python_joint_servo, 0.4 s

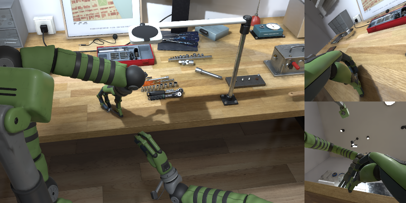R joints 28 78 45 125 -96 -74 -19, 423 131 790, 16 96 22, -10 -21 97, 26, tips 15 21 147, 23 62 144, 6 61 143. L joints 23 12 48 118 -59 94 135, 470 287 817, 0 5 -100, 0 -100 -5, 53, tips 15 -7 146, 23 -74 143, 6 -77 143. Torso joints 167. Camera -140 -351 1628, 60 45 -66, 60 -80 0
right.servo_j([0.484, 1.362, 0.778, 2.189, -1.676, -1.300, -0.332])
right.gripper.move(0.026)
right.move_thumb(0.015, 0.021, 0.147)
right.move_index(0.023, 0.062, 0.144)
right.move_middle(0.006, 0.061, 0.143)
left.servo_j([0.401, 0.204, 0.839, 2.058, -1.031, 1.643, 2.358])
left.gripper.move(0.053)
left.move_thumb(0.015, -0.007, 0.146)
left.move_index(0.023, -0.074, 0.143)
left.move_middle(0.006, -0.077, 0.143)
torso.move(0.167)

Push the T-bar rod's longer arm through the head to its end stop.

right.move_thumb(0.015, 0.020, 0.147)
right.move_index(0.023, 0.061, 0.144)
right.move_middle(0.006, 0.062, 0.144)
left.servo_j([0.419, 0.185, 0.835, 2.063, -1.030, 1.617, 2.331])
left.gripper.move(0.044)
left.move_thumb(0.015, -0.013, 0.147)
left.move_index(0.023, -0.071, 0.143)
left.move_middle(0.006, -0.074, 0.143)
